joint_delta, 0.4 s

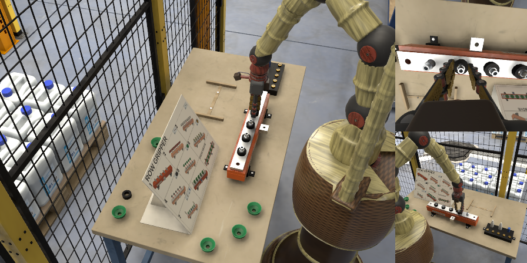R joints 11 8 42 105 1 24 141, 472 -82 932, 1 0 -100, -45 89 0, 32. Torso joints 303. Base. Camera -142 1054 2136, 44 -54 -72, -79 -61 -2

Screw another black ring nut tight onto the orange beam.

R498501500501490502517520 B500500500
